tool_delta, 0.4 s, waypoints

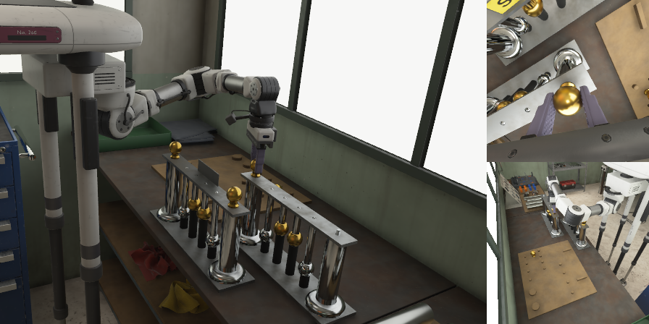R 84 497 1268, 0 100 0, -25 0 97, 36. Base. Camera 1563, 3 36 93, 100 -9 0

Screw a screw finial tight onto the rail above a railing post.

R499502500499501599464
